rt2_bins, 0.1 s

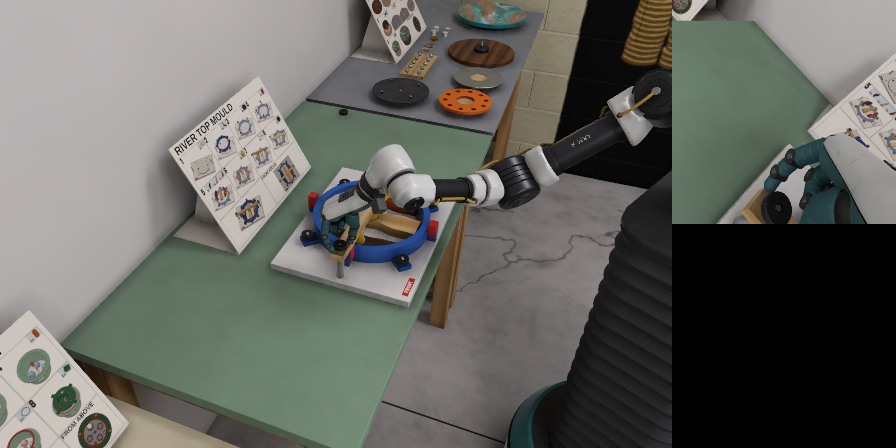R 539 -559 118, 0 0 -100, 65 -76 0, 11, tips -1 28 125, 31 64 126, 6 44 70, -10 42 62, -22 41 56. Base. Camera 1229 200 970, -53 -59 -61, -74 67 -1

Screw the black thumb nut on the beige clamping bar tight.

0 128 128 128 128 128 128 255 132 132 128 126 124 127 128 128 128 128 128 128 128 128 128 128 128 128
